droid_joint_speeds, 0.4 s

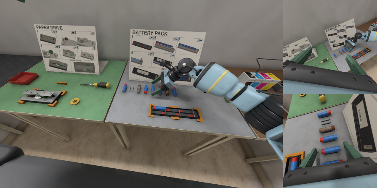R joints 106 23 -78 70 -72 62 -53, 615 -14 30, -1 68 -73, 100 1 0, 86. L joints 35 116 53 129 -72 64 21, 396 241 452, 83 -27 -50, -48 -79 -38, 110. Torso joints 352. Base. Camera 210 9 430, 65 8 -75, 12 -99 0

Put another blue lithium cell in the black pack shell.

[0.01, 0.00, -0.01, 0.00, -0.01, 0.01, 0.02, 0.44, 0.00, 0.00, 0.00, 0.00, 0.00, 0.00, 0.00, 0.00, 0.000, 0.000, 0.000, 0.000]
